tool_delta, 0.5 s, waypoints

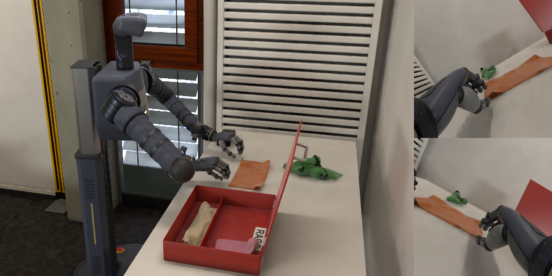R 74 907 1816, 67 74 6, 74 -66 -16, 20, tips 15 29 124, 21 64 126, 4 64 126, -13 65 121, -27 66 110. L 140 907 2041, 57 74 -36, -72 66 24, 20, tips 15 -29 124, 21 -65 125, 4 -65 125, -12 -65 121, -28 -67 109. Base. Camera 1747, 0 38 93, 100 0 0

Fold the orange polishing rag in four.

R506508476506500500501t500499500i500500500m500500500r500499501l499500500 L504492477493500500500t500500500i500500500m500500500r500500500l500500500 B500500500
